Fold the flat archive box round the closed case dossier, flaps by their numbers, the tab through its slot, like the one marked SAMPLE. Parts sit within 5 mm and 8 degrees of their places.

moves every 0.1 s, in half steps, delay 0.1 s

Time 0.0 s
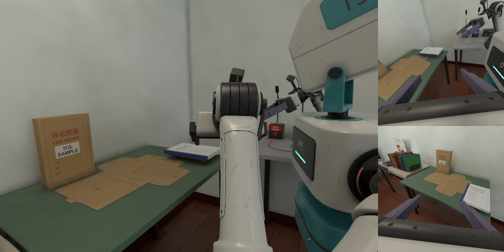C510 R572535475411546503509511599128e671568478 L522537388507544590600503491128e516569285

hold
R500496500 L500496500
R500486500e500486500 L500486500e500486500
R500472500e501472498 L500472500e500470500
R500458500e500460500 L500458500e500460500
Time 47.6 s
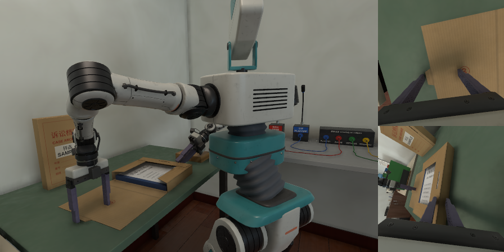C510 R483595507432556452528580553029e596527553 L413604415500600500551500586107e449498361

L505514506502502513500
L505512506508502523500
L502514501510500528492
L504512501510500528490
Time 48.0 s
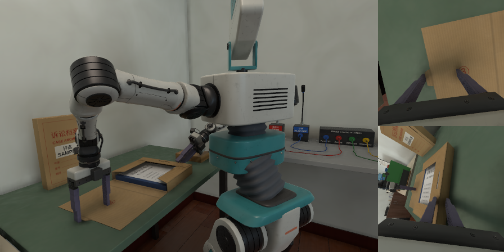C510 R483595507432556452528580553030e596527553 L414603416491599505551500586099e453496358

L508512502503498526500e522500484
L510510503495498524494
L509510505490498518500
L508510502488498513494
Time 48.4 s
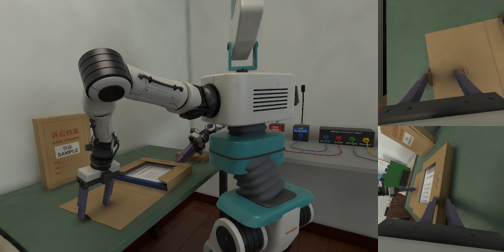C510 R484595507432556452528580553030e596527553 L414602416470595510549506587084e459494354

L509512505487498509500
L507512504486500504493
L507514506489500503500
L505514504491500502495
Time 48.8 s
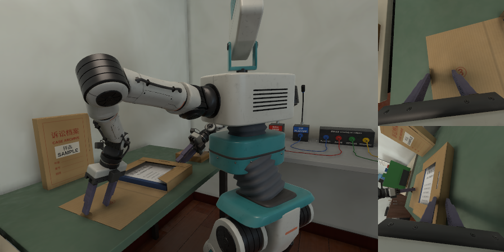C510 R484595507432556452528580553030e596527553 L415601418462592504547516587070e457497355

L507516506
L505518504499500496500
L507520504507502492500
L507524504514502489500
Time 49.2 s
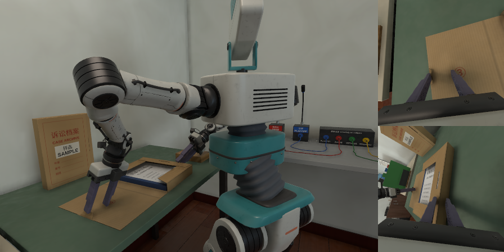C510 R484595507432556452528580553029e596527553 L416601418461592502547517587064e455497356

L509526505519500487500
L509522505521500485500
L508508507
L507490504500502494500
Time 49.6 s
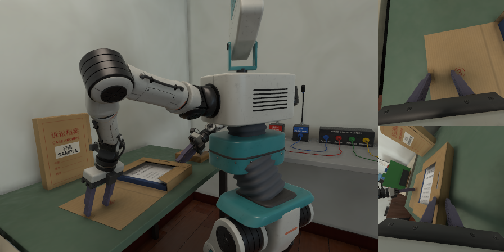C510 R484595507432556452528580553029e596527553 L416602418468593516547501588065e461494353

L502476501492500485500
L490468491488500478479
L471478464486498471500
L456490439484496470500e477504514
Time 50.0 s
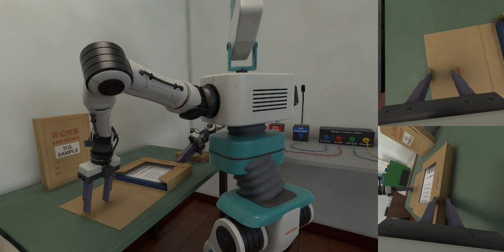C510 R484595507432556452528580553029e597527553 L416598418478597512548500588065e460490355

L467496457491498481500
L489498486498500493500
hold
hold
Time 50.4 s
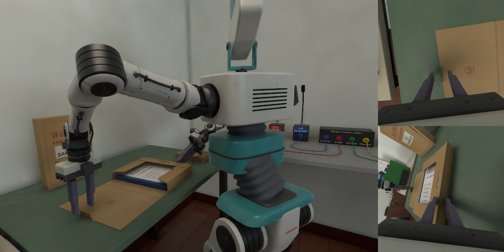C510 R484595507432556452528580553029e596527553 L409596409493600505547499588045e457491357

hold
hold
L499518502500500500485
L499532502498500501479
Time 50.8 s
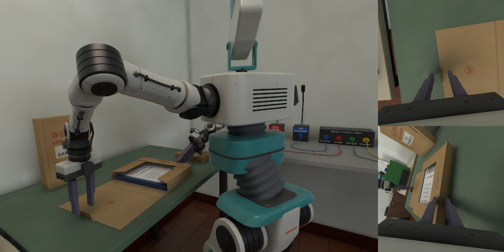C510 R484595507432556452528580553029e596527553 L409596409493600505547499588045e457491357

R501514502 L499532502
L499524502
hold
L500504500
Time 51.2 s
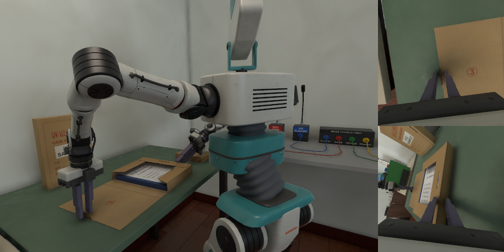C510 R483595507432556452528580553029e596527553 L409602409492600503547501588024e453492359

hold
L500502500500500500476
hold
hold
hold
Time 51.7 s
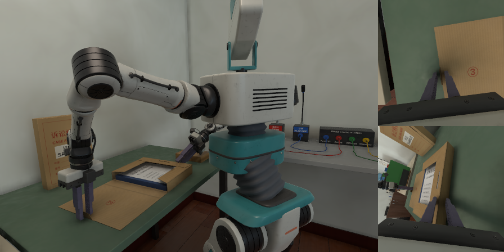C510 R483595507432556452528580553029e596527553 L409603409492600504547501588020e453492359

hold
hold
L501480504493500502500
L502442507480500511500
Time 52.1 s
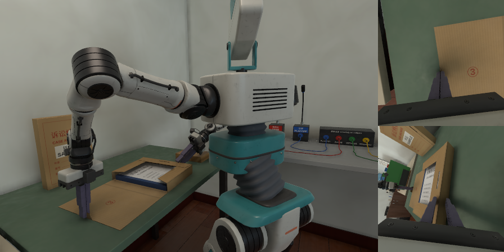C510 R483595507432556452528580553029e596527553 L410603409492600504547501588001e453492359

L505418512471500514500
L509412519468500516500e486500512
L511414526468500516500e471514521
L516416532470500516500e457524531
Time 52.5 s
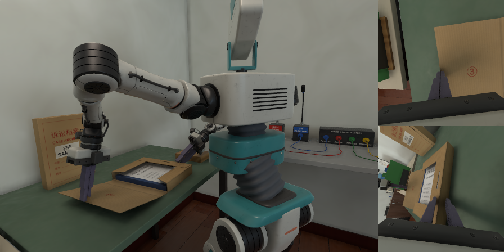C510 R483595507432556452528580553029e596527553 L411587411482597484545523586001e452490360

L518418539470500516500
L522420544471500514500
L518436539478500512500
L510464524487500509500e466528544
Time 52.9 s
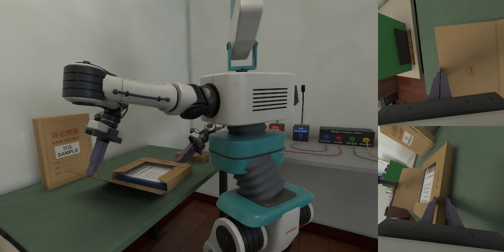C510 R483595507432556452528580553029e596527553 L415568419470587462541548578001e440499371

L506482514493500504500e483496530
L503488509495498503500e490482520
L504488507495498503500e492476519
L505488510495500503500e493470525
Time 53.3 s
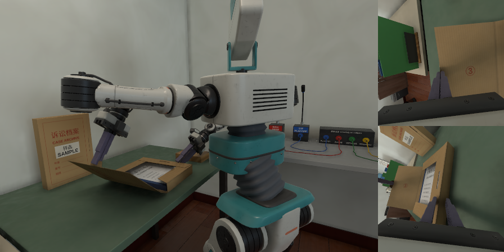C510 R483595507432556452528580553029e596527553 L417562423466583455538556574001e434501379

L505488512495500503500e493472525
L505488512495500503500e493476525
L505488512495500503500e493478525
L503488511495500503500
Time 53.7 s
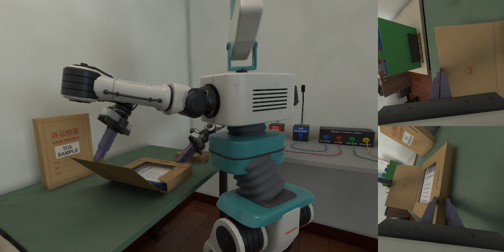C510 R483595507432556452528580553029e596527553 L418560425465580452537560571001e432495384

L505488512495500503500
L500496506
L494510492504500499500e506514481
L489522482509498497500e511530457
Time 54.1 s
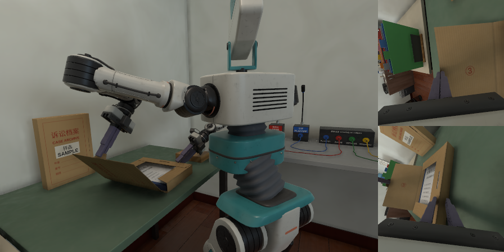C510 R483595507432556452528580553030e596527553 L419558427463578449536563569001e432489389

L489526482510500495500e516516459
L488526484510500495500
L484540476515500492500e542442465
L481556467520500489500e554428460
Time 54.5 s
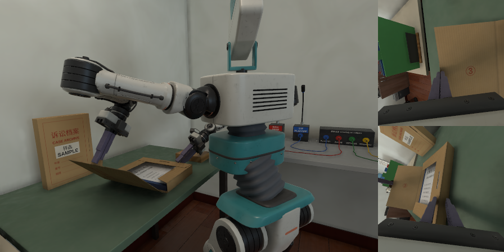C510 R483595507432556452528580553029e596527553 L417563423466582454538556573001e436491380

L481566465522500488500
L483570468524498488500
L485572473525498487500
L487574475525500487500
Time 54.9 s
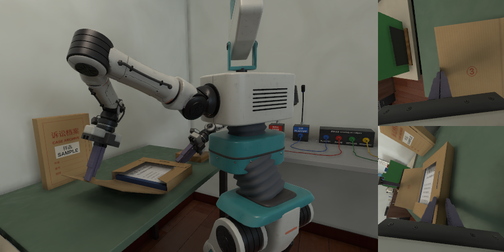C510 R483595507432556452528580553029e596527553 L412576415474591469543540581001e447479372

L489576480524500488500
L492574485522498488540
L495550490515498492540
L497518495505498497540
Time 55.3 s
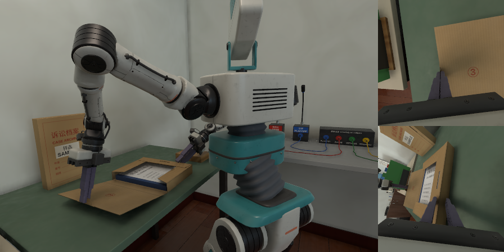C510 R483595507432556452528580553029e596527553 L410592410483598487546519587001e450479368

L499502498500500500540
L501500498498500501540
L500500500498498501540
L498500501500498500535
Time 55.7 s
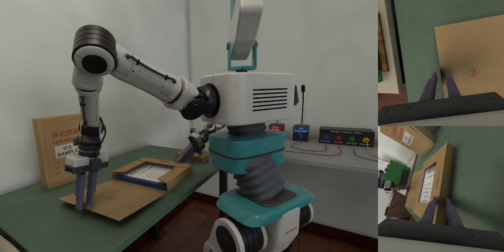C510 R483595507432556452528580553029e596527553 L410595410484598490546517587037e450479368

hold
hold
hold
hold
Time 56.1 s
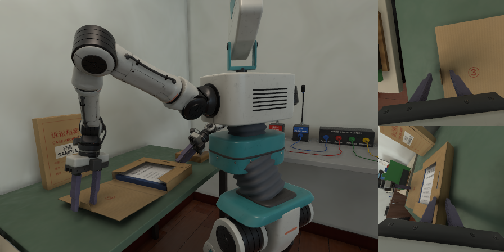C510 R483595507432556452528580553029e596527553 L410595410484598490545517588068e450479368

hold
L499502502
L495508511508500500500
L486516525521502500500
L481518530529502500500
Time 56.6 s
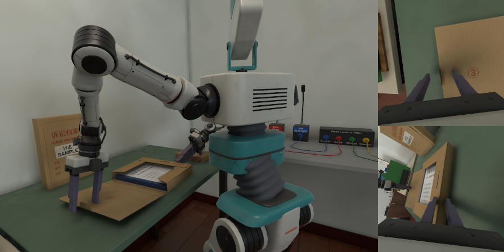C510 R483595507432556452528580553029e596527553 L409595411484598492545515588072e450480368

L480518532530500503500
L480518532529500502500
L482516532529500500500
L486506531533500502500
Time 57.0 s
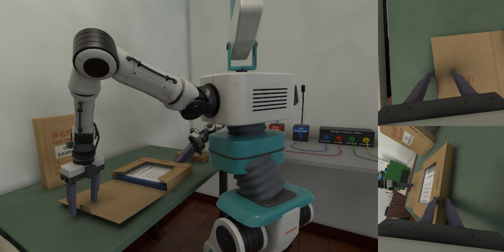C510 R483595507432556452528580553029e596527553 L405599417483598514546496589072e451482366

L494494527535498502500
L494470519533496502500
L492446514534496498500e559536442
L493430517535496496500e563544444
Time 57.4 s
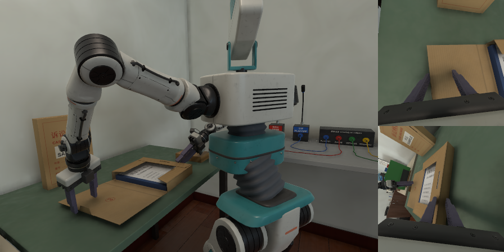C510 R483595507432556452528580553029e596527553 L403597423481591537545474586072e456486359

L494420525535496494500e558544453
L498412535533496493500
L502408542531496493500
L507410552527496493500
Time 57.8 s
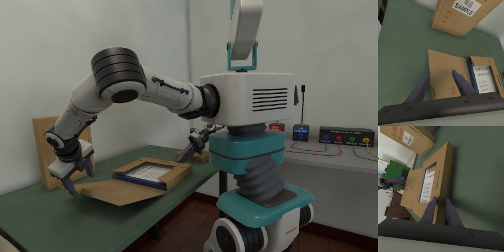C510 R483595507432556452528580553029e596527553 L402580427483579559540451577072e469495349

L513416560521498494500
L517424568514498496500
L521430571509500498500
L525440576504500499500
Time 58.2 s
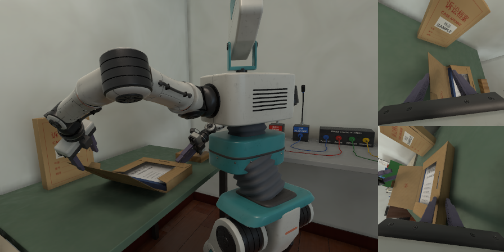C510 R483595507432556452528580553029e596527553 L404561440484569571536437569072e471494348

L526448581
L528456588501502498500e467470526
L529462590
L529472590499504496500
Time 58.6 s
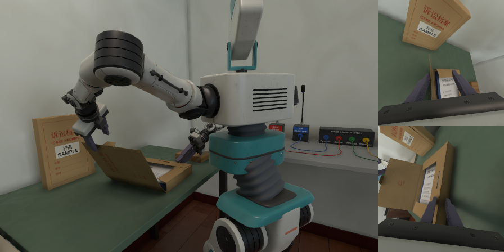C510 R483595507432556452528580553029e596527553 L410549458485568571536436568072e466486353

L531482593499504496500
L532492595499504496500
L534498596499506496500
L534508596500506494500e434500566
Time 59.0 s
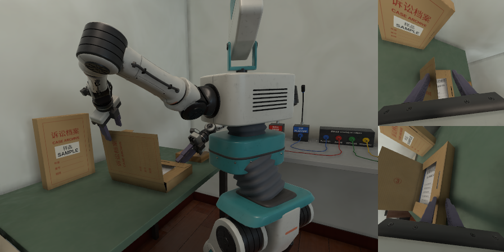C510 R483595507432556452528580553029e596527553 L417544478489570570536437569072e455479364

L535518594498506493500e433512570
L530526580498506493500e443518566
L526532566497504495500e447540553
L522534559497504495500e448558547
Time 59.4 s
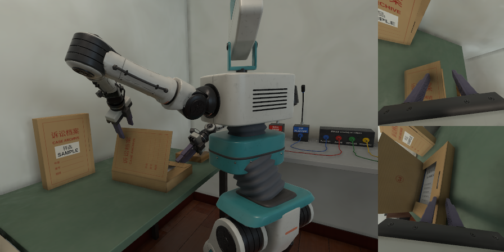C510 R483595507432556452528580553030e596527553 L425548497496572569536437569072e441480379

L517536549497504497500e460546544
L513538541496504499500e476504553
L515538540494504498500e487470563
L517548543492504500500
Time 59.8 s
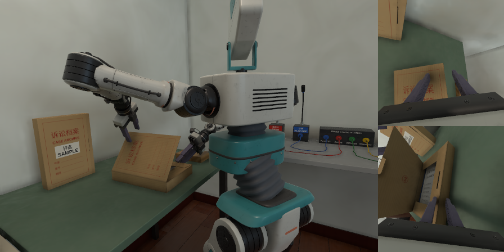C510 R483595507432556452528580553029e596527553 L429556508499575566536438570072e432487391

L522568546485504502500
L522584544480504504500
L520592539480504504500
L515578527484502504500
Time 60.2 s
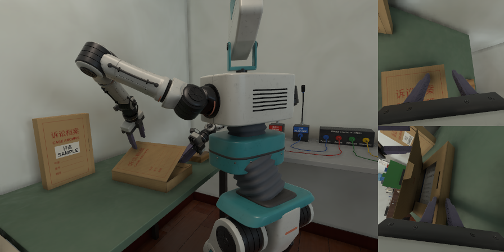C510 R483595507432556452528580553030e596527553 L434569518500582558539447575072e431477414

L507540512
hold
L499500498500500500500
hold
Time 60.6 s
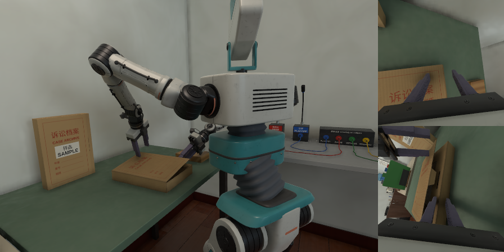C510 R483595507432556452528580553029e596527553 L436580522499586552541453578072e433476428

hold
R505514506 L501508504500502500500
L502514507500504500500
R505514506 L502514509
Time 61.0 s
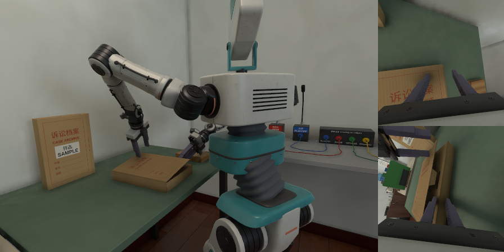C510 R483595507432556452528580553030e596527553 L436581522500586552542453578072e433476428

R505514506 L501512504
L499512504
L499512502
R502514501 L499510502
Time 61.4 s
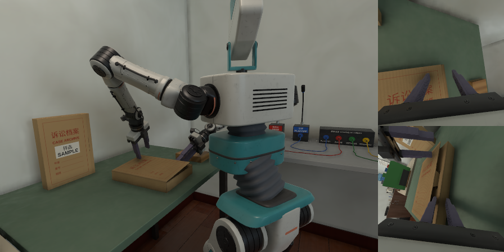C510 R484595507432556452528580553030e597527553 L436583523500586552542453578072e432477430

R501514498 L499508502
L499508502
R501514498 L499508502
L499510502
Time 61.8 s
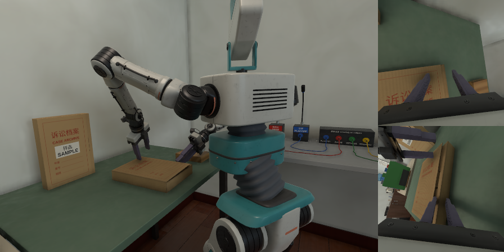C510 R483595507432556452528580553029e596527553 L436585523500586552542453578072e433477432

L499512502
L500514500e495510503
L500514500e492516498
L500512500
